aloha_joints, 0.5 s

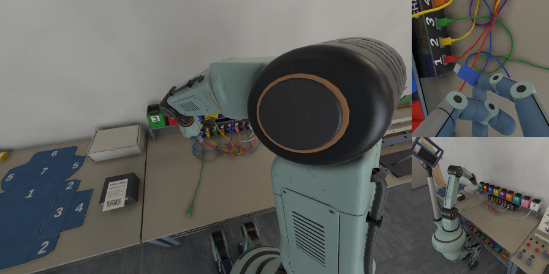R joints -25 15 99 -32 54 -97, 479 128 166, 23 -28 -93, -72 59 -35, 12, tips 0 28 102, 7 1 144, -6 2 144. Torso joints 146. Base. Camera 59 191 644, 64 -16 -75, -24 -97 0
[-0.443, 0.256, 1.736, -0.555, 0.948, -1.689, 0.08, 0.000, 0.028, 0.102, 0.007, 0.001, 0.144, -0.006, 0.002, 0.144, 0.146, 0.000, 0.000, 0.000]

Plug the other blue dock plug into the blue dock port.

[-0.300, 0.324, 1.637, -0.395, 0.716, -2.516, 0.06, 0.000, 0.028, 0.102, -0.002, 0.002, 0.140, 0.005, 0.001, 0.139, 0.146, 0.000, 0.000, 0.000]
